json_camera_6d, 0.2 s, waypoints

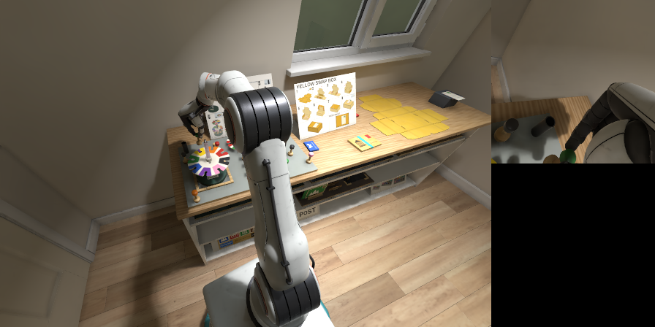R -233 -143 897, 5 62 78, -87 -37 34, 5, tips 21 47 176, 22 85 178, 9 62 96, -14 57 85, -30 57 77. Camera 688, 0 -69 -72
{"arm": {"position": [-0.233, -0.143, 0.897], "rotation": [-0.499, 0.694, -0.519, -0.865, -0.366, 0.343], "gripper": 0.005, "thumb": [0.021, 0.047, 0.176], "index": [0.022, 0.085, 0.178], "middle": [0.009, 0.062, 0.096], "ring": [-0.014, 0.057, 0.085], "little": [-0.030, 0.057, 0.077]}}

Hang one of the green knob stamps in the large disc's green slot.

{"arm": {"position": [-0.254, -0.123, 0.856], "rotation": [-0.462, 0.709, -0.533, -0.886, -0.339, 0.317], "gripper": 0.000, "thumb": [0.023, 0.064, 0.171], "index": [0.025, 0.068, 0.173], "middle": [0.009, 0.062, 0.092], "ring": [-0.014, 0.058, 0.082], "little": [-0.030, 0.058, 0.074]}}
